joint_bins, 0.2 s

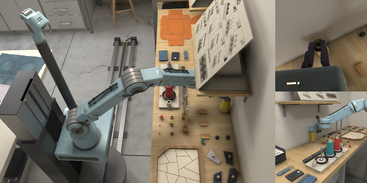R joints -7 46 18 76 -108 45 -87, 807 132 107, 85 -26 -46, -29 -96 0, 17. Torso joints 405. Base. Camera 538 -698 1169, -13 63 -77, 99 9 -10

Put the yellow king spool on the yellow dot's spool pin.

128 128 128 128 129 128 127 1 128 128 128 128
